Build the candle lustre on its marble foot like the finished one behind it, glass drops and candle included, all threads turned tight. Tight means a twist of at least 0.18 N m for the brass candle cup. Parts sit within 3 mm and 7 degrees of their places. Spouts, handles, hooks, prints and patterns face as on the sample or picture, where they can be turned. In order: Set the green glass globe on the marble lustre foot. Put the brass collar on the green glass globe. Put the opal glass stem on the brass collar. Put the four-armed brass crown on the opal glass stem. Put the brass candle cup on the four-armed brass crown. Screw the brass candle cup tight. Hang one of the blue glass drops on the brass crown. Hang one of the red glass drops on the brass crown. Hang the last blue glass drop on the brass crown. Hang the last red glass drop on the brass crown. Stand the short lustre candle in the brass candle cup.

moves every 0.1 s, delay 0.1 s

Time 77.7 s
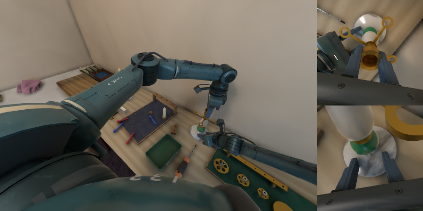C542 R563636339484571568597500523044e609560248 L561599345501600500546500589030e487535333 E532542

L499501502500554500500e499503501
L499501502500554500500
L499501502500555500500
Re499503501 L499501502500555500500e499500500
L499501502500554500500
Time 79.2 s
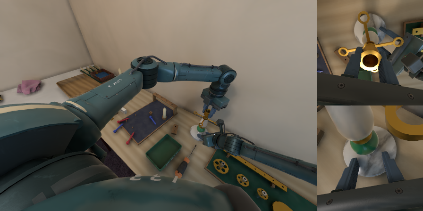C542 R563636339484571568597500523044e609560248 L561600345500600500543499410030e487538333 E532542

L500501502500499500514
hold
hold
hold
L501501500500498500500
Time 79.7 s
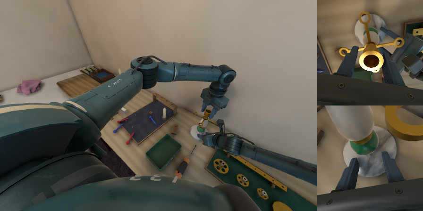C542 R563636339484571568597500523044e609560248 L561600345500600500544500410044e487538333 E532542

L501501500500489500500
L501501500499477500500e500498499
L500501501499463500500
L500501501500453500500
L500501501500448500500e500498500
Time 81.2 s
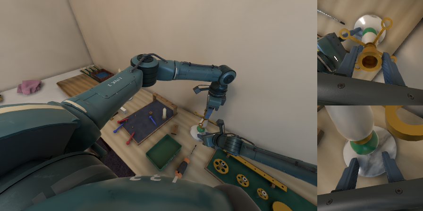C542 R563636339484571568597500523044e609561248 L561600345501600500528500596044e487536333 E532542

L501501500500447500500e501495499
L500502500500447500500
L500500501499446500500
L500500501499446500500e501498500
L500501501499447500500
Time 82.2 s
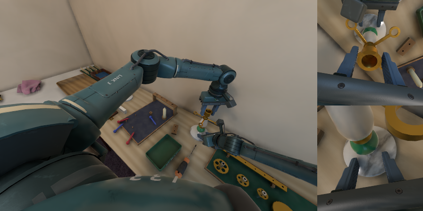C542 R563636339484571568597500522044e609560248 L561600345501600500401501487044e488533333 E532542

L501501501500448500500
L500501500500457500500
L500501501500469500500e502495499
L500501501500484500500
L500500501500495500500
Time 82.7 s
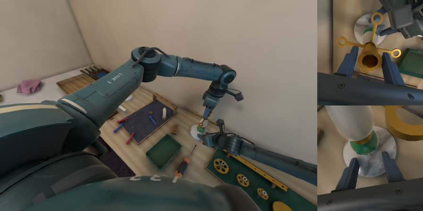C542 R563636339484571568597500522044e609560248 L561600345501600500437500422044e488531332 E532542

hold
L500501501499500500460
L501501501500500500460
L501501501500500500460
hold
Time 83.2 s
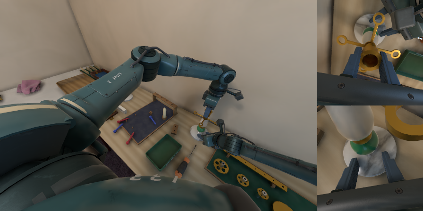C542 R563636339484571568597500522044e609560248 L561599345501600500439500421030e488530332 E532542

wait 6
R500508499499500499500 L501501500
hold
hold
L501501500500511500500
L501501500500524500500
L501501500500538500500
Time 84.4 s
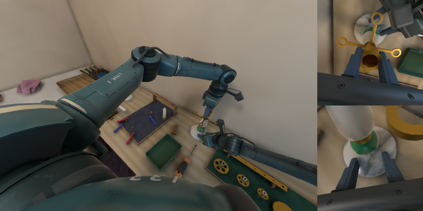C542 R563636339484571569597500523044e609560248 L561599345501600500431500428029e488530332 E532542

L501501500500548500500
L501501500500553500500e500502500
L501501500500555500500
L501501500500555500500
L500501500500554500500e499504501
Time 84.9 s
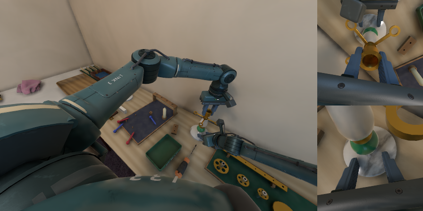C542 R563635339484571569597500523044e609560248 L561599345501600500401501510029e488532332 E532542

L500501500500554500500
L500501500500553499500e499500501
L500501500500553499500
L500501500500554499500
L500501500500554499500
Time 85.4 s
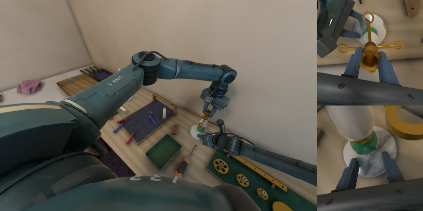C542 R563636339484571569597500523044e609560248 L561600345500600500464500593029e488535333 E532542

L500501501500554499500e498501501
L500501501500554499500
L499501501500554499500
L500501501500554499500
L500501501500554499500e498500501
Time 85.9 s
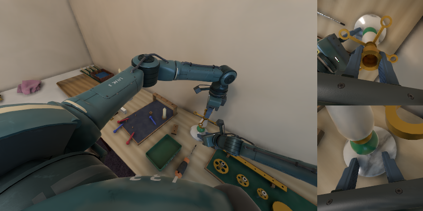C542 R563636339484571569597500523044e609561248 L561600345500600500551500586029e488536333 E532542

L500501501499553499500
L500501502499553499500
L500501502499554499500
L500501502499554499500e499502501
L500501502499554499500
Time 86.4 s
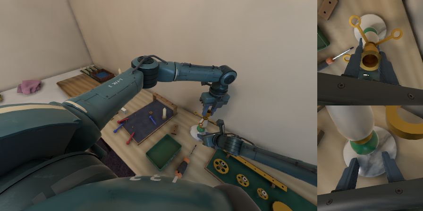C542 R563636339484571569597500523044e609561248 L561600345500600500600500504029e488537333 E532542

L500501502499553499500
L501501502499553500500e499501501
L501501502499552500500
L501501502499543500500
L501501501499531500500
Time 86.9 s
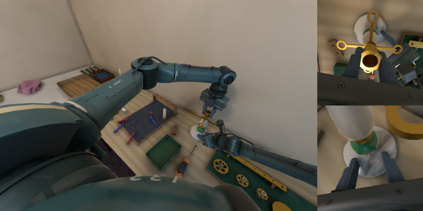C542 R563636339484571569597500523044e609561248 L561601345501600500560500420029e487538333 E532542

L501501501499516500500
hold
hold
L501501501499500500514
hold
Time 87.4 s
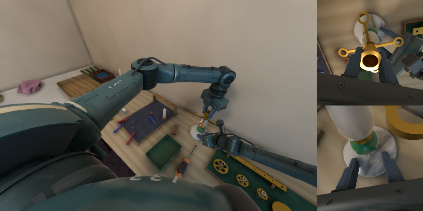C542 R563636339484571569597500523044e609561248 L561601345501600500542500409030e487539333 E532542

hold
hold
L500501501500498500500
L501501501500489500500e500497500
L500501501500477500500
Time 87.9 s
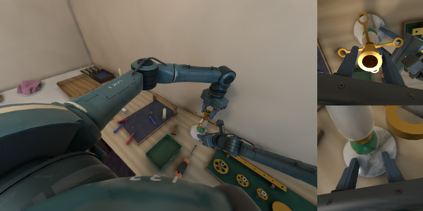C542 R563636339484571569597500523044e609561248 L561601345501600500544499410043e487539333 E532542

L500500501500463500500
Re498503502 L500501501499452500500e500497500
L500501501499447500500
L501501501500447501500
L501501501500446501500
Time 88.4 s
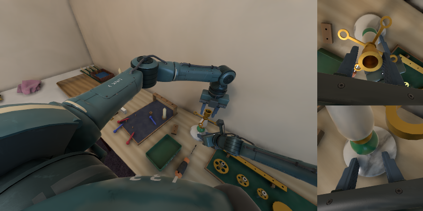C542 R563636339484571569597500523044e609561248 L561600345501600499595499468043e487537333 E532542

Re498502502 L501501500500446500500e500497500
L500500500500446500500
L500500501500447500500
L500501501499447500500e500498500
L500501501499446500500
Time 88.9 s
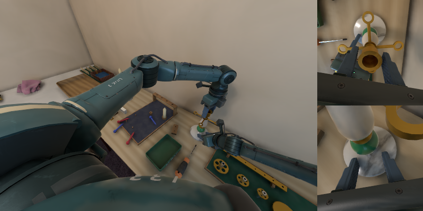C542 R563636339484571569597500523044e609560248 L561600345501600500572500570043e487536333 E532542

L500500501500446500500
L500501501500447501500e501497499
L500501501499447501500
L501501501499446500500e501495499
L500501500500446500500
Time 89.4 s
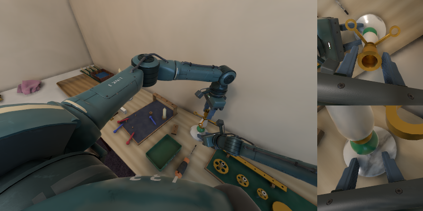C542 R563636339484571569597500523044e609561248 L561600345501600499490501600043e488536333 E532542

L501500501500447500500
L500500501500446500500
L500501501499446500500e501497500
L500501500499447500500
L501501500500447500500
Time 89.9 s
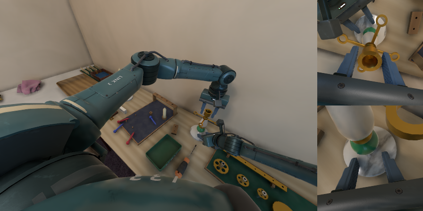C542 R563636339484571569597500523044e609561248 L561600345501600499411501546043e488534333 E532542

L500502501500446501500e501495498
L500501501500446500500
L501500501500446500500
L500500501499448500500
L500501501499458500500
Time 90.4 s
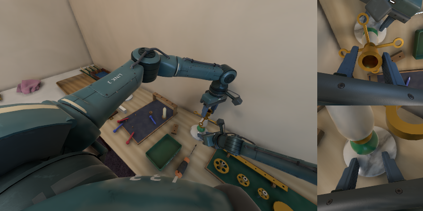C542 R563635339484571569597500523044e610560248 L561599345501600500413501450043e488531332 E532542

L500501501500470500500e501497500
L501501500500483500500
L501500500
hold
L500501502500500500460
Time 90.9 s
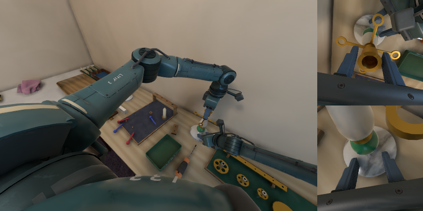C542 R563636339484571569597500523044e609560248 L561600345501600500438500421043e488531332 E532542

L500501501500500500460
L500501501500500500460
hold
hold
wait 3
L500501501500511500500
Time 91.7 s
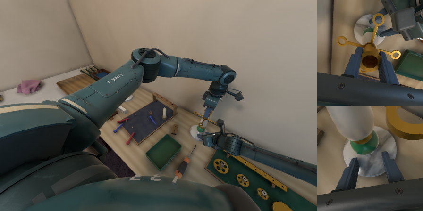C542 R563636339484571569597500523044e609560248 L561600345501600500439500421030e488531332 E532542

L500501501500524500500
L500501501500538500500e501500500
L500501501500548500500
L500501501500553500500
L500501501500554500500
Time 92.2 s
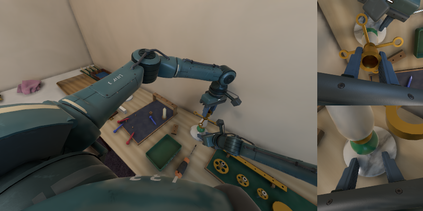C542 R563636339484571569597500523044e609560248 L561600345501600499404501471030e488532332 E532542

L500501501500554500500e500502500
L500501501500554500500
L501501501500553499500
L501501501500554499500e499503501
L501501501500554499500
